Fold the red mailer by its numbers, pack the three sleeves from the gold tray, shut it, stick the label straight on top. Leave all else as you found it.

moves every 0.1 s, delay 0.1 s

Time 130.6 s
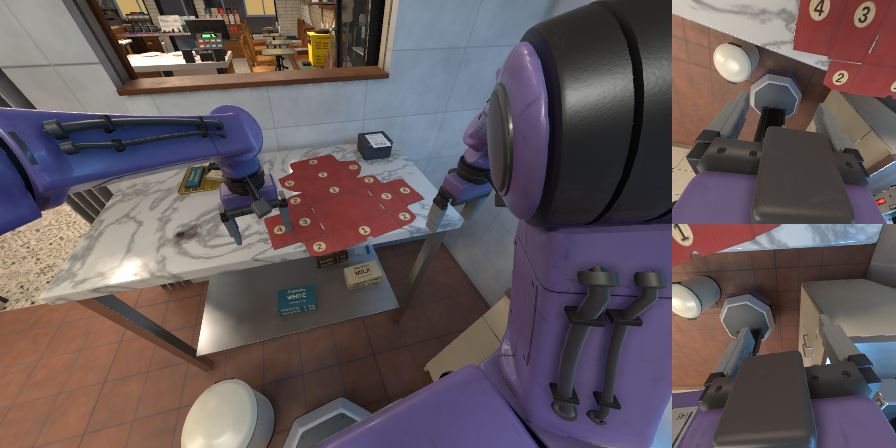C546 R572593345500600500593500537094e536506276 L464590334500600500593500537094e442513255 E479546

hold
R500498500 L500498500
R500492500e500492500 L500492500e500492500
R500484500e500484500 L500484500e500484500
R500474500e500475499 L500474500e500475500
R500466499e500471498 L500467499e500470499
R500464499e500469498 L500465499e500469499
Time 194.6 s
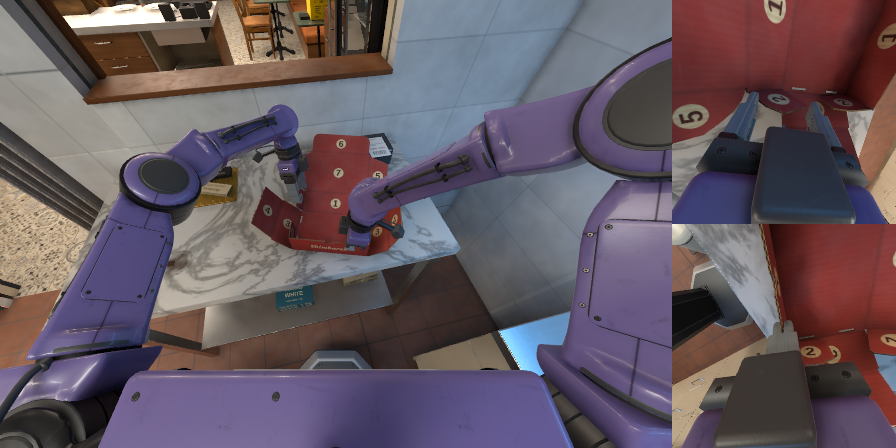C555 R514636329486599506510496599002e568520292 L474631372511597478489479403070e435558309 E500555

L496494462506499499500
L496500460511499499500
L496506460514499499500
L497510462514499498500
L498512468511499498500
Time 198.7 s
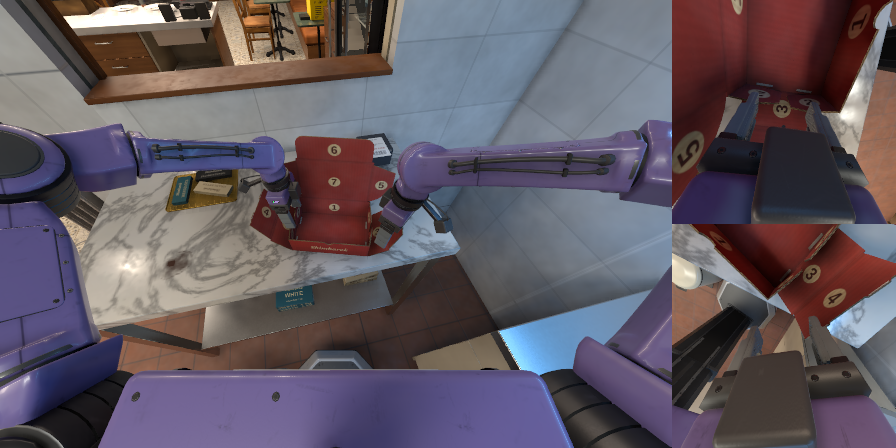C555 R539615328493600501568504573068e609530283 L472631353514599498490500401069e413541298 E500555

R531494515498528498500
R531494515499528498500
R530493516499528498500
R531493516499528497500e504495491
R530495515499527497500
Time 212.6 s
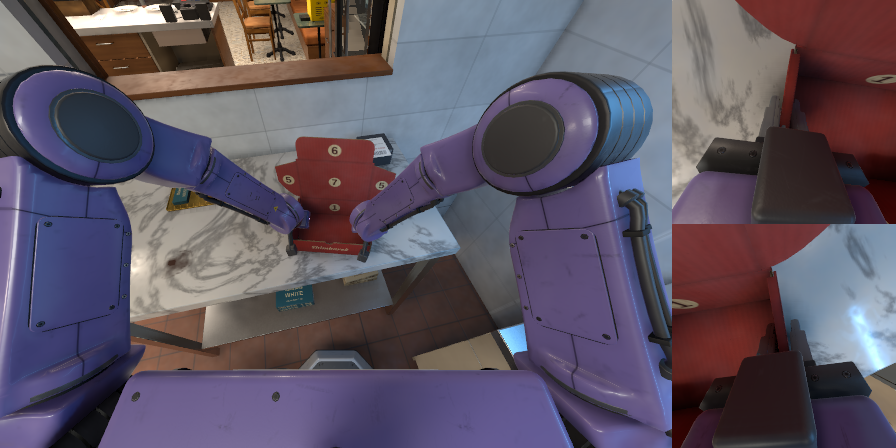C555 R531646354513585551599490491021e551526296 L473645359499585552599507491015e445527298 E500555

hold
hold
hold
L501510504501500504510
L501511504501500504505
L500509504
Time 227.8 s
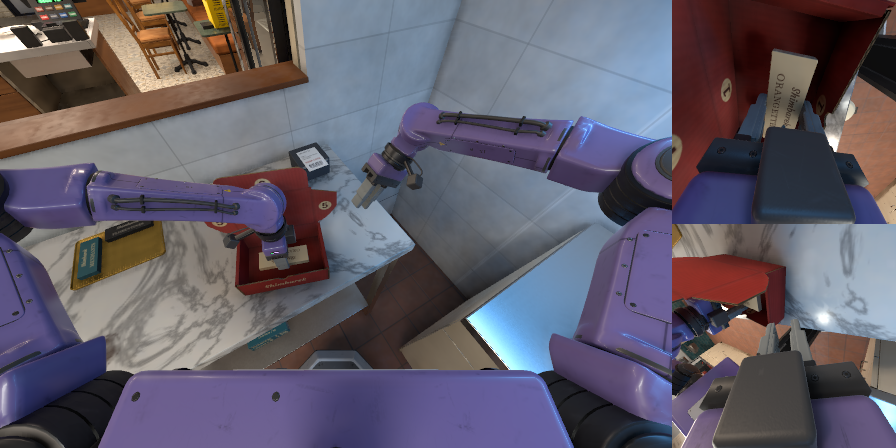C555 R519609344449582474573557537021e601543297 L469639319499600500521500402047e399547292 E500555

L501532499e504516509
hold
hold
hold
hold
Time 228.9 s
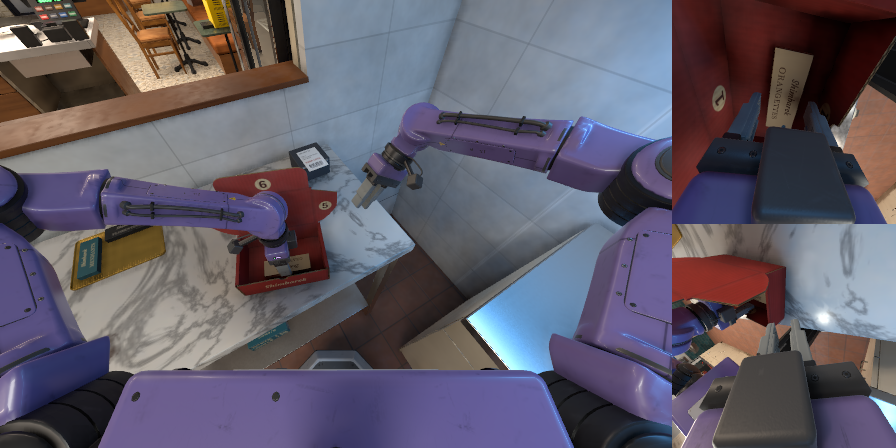C555 R519609344449582474573557537021e601543297 L469635319500600500521500402063e398544289 E500555

L459456491e462495456
L442474487e452511446
L431487485e448526439
L426495483e450538433
L425499483e455550430
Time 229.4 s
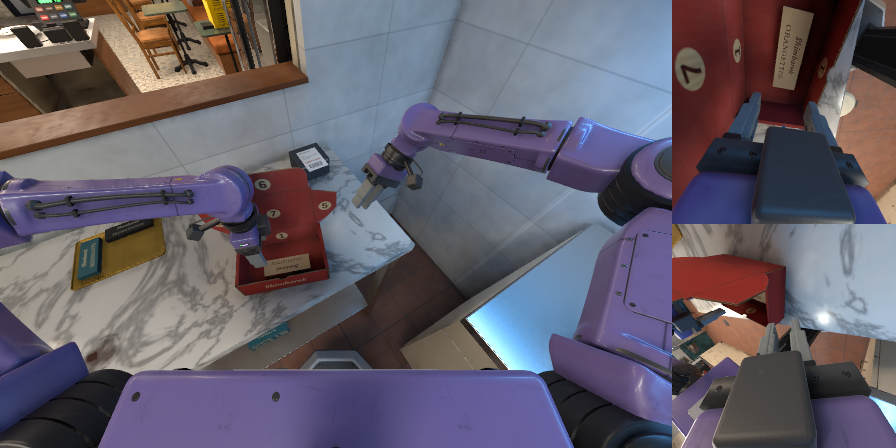C555 R519609344449582474573557537021e601544297 L449621315500600500521500402063e381548269 E500555

L426501484
L426501488
L426502498499498501500
L426503509499495501500
L428503521499493501500
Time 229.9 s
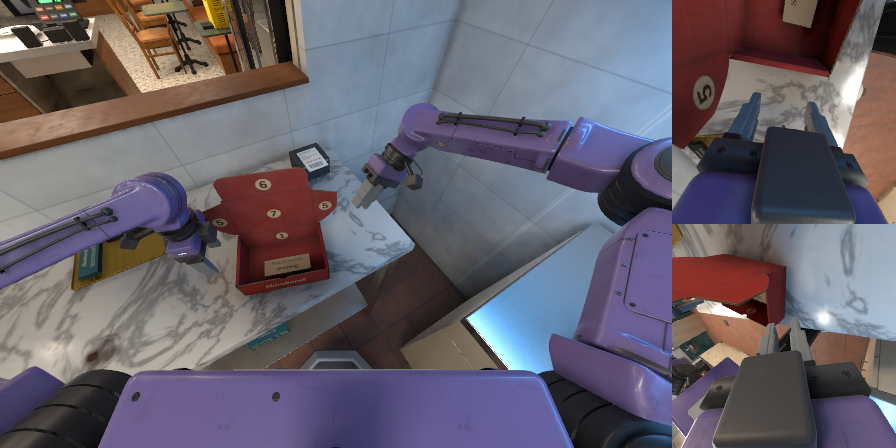C555 R519609344449582474573557537021e601544298 L425621312501600500521500402063e371568246 E500555

L430504530499492501500
L431503535500492502500
L432503538500492501500
L432502539500492501500
L432502539500492501500
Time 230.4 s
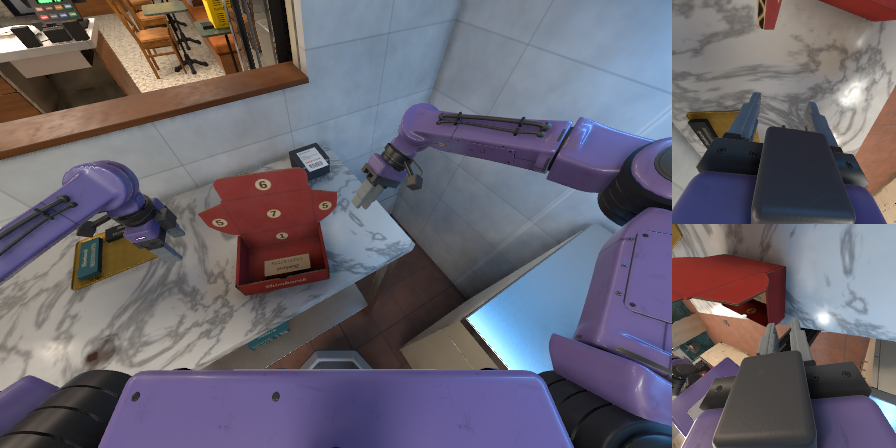C555 R519609344449582474573557537021e601544297 L397622324501600499531499405063e371569245 E500555

L432502539500492501500
L432503539501492501500
L432502540501492501500
L432502540501492501500
L432502540501491502500
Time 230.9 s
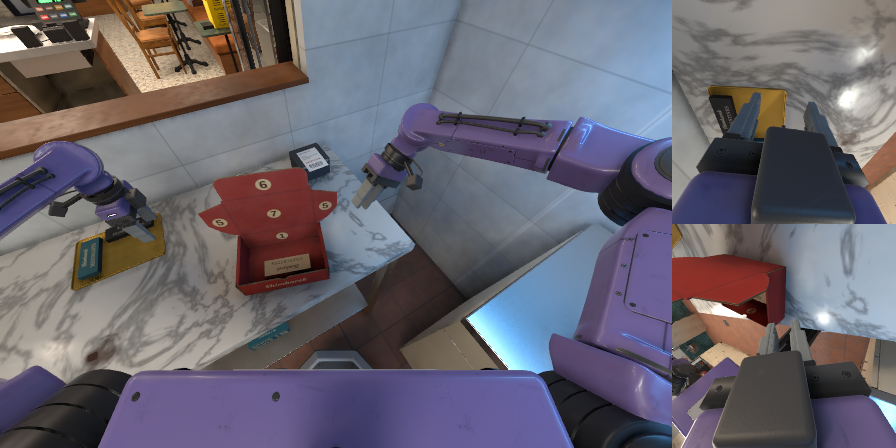C555 R519609344449582474573557537021e601544297 L374623337501600499540499408063e373560256 E500555

L432504539501491502500
L433509535501492502500
L434517529501494501500
L439528518501496501500
L447536508
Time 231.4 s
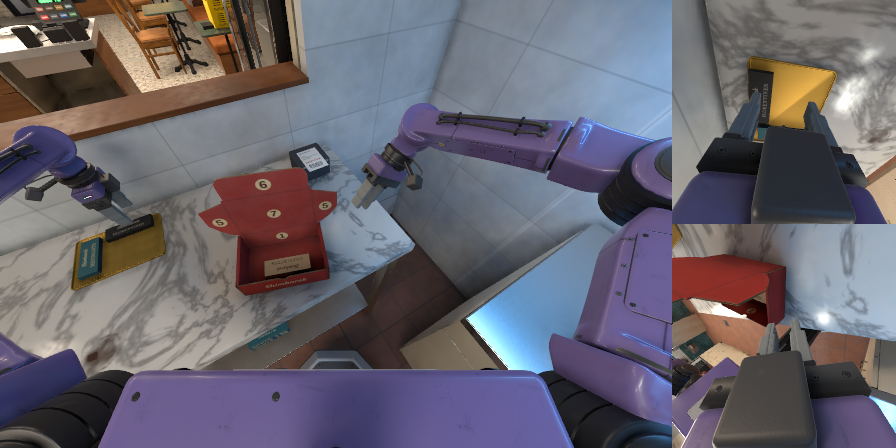C555 R519609344449582474573557537021e601544297 L349626350501600499549498413063e382559276 E500555

L463531501
hold
L490509499
hold
L499501500
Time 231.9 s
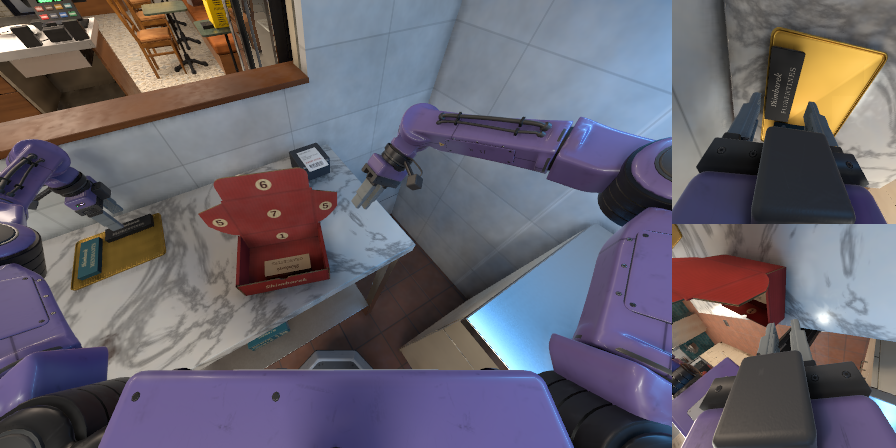C555 R519609344449582474573557537021e601544297 L338635351501600500550499413063e387567284 E500555

hold
L500503500
L499514500
L499527500500501500500
L499535500
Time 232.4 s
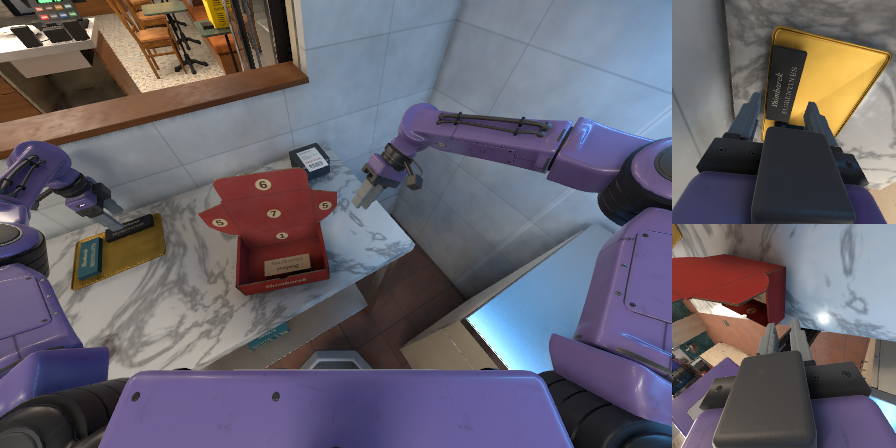C555 R519609344449582474573557537021e601544297 L338637351500600500550500414063e387569285 E500555

L500535500
L500526500
hold
hold
hold
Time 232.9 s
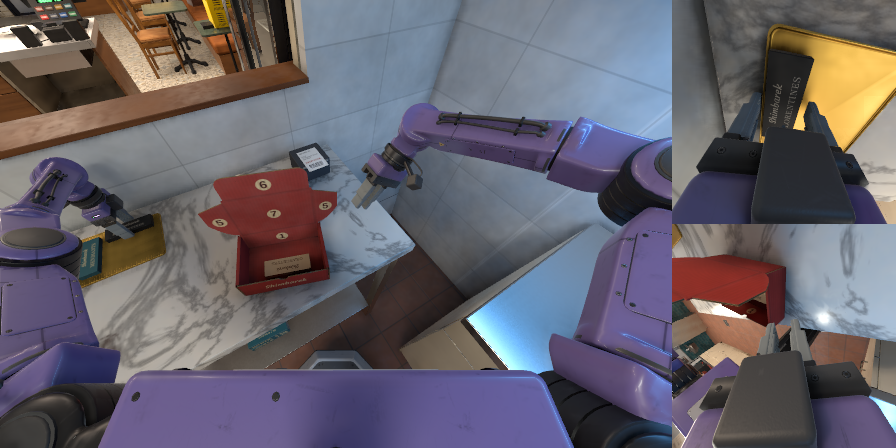C555 R519609344449582474573557537021e601544297 L338647351500600500549500413063e390575287 E500555

L500500500
hold
hold
hold
L500499500500500501497
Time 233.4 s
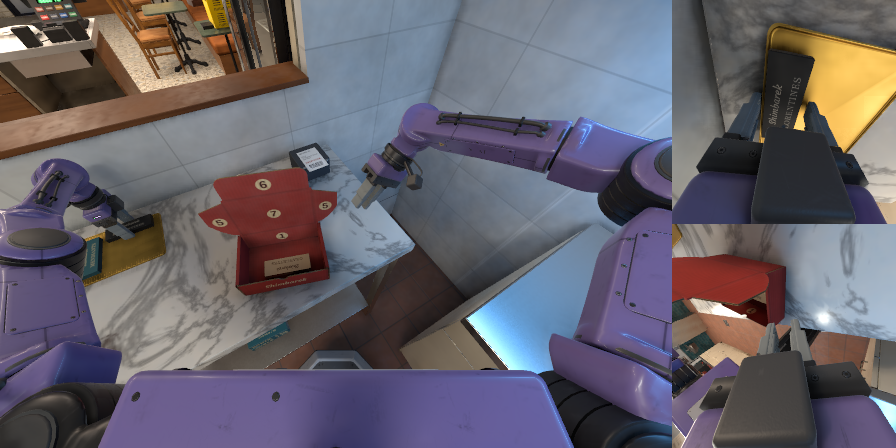C555 R519609344449582474573557537021e601544297 L338647351500600500549500413063e391576288 E500555

hold
hold
L500500500500500500497
hold
L500500500500500500497
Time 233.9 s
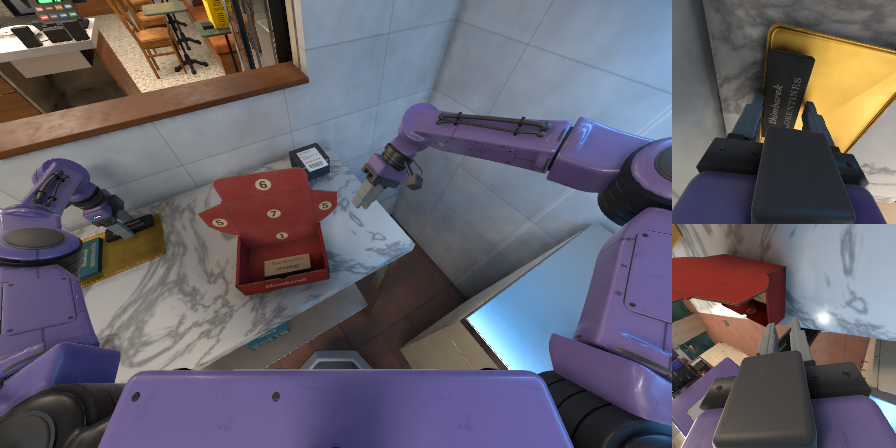C555 R519609344449582474573557537021e601544297 L338647351500600500549500413057e390575287 E500555

hold
L500500499500500500497
hold
L500500500500500500497
hold
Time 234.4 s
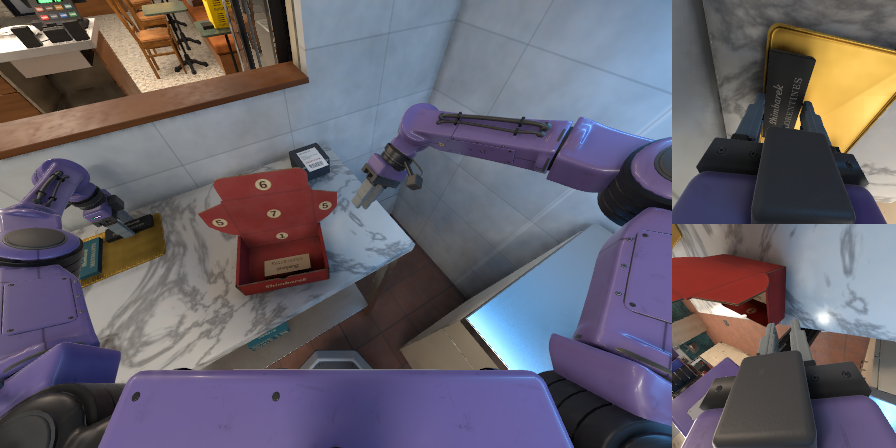C555 R519609344449582474573557537021e601544297 L338647351500600500549500413048e390575287 E500555

L501500500500500500497
hold
hold
hold
hold
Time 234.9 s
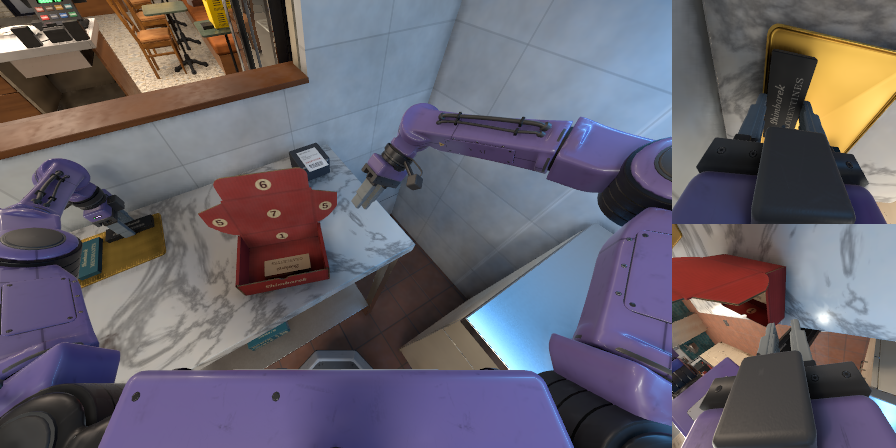C555 R519609344449582474573557537021e601544297 L338647351500600500549500413047e390575287 E500555

L503481501
L507463502
L511446502e481462478
L516440499e481461474
L525442493500502500500
L535449487500503500500
